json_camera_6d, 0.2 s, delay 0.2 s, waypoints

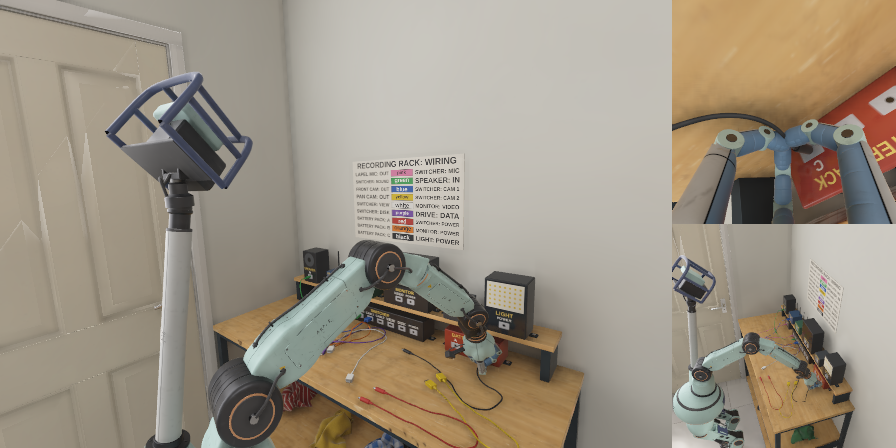R 456 435 1040, 37 79 49, 29 -60 74, 0, tips 0 -1 132, 10 3 131, -9 3 132. Base. Camera 628, -5 -99 -15
{"arm": {"position": [0.456, 0.435, 1.040], "rotation": [-0.880, 0.133, 0.457, 0.293, -0.605, 0.741], "gripper": 0.000, "thumb": [0.000, -0.001, 0.132], "index": [0.010, 0.003, 0.131], "middle": [-0.009, 0.003, 0.132]}, "base": [0.000, 0.000, 0.000]}

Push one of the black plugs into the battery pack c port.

{"arm": {"position": [0.465, 0.435, 1.050], "rotation": [-0.879, 0.129, 0.458, 0.298, -0.601, 0.742], "gripper": 0.003, "thumb": [0.000, 0.013, 0.121], "index": [-0.007, -0.004, 0.118], "middle": [0.008, -0.005, 0.118]}, "base": [0.000, 0.000, 0.000]}
